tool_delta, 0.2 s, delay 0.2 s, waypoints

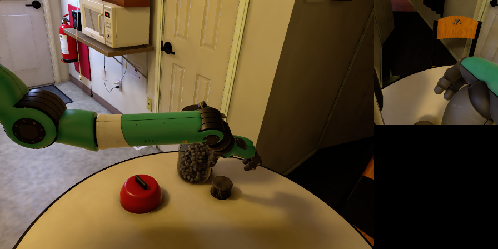R 187 524 685, -6 91 42, 99 1 14, 94, tips 21 1 154, 30 115 155, 6 115 154. Camera 1423, 5 50 86, 100 -9 0

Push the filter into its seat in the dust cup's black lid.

R487500552499500500500t500500500i500500500m500500500
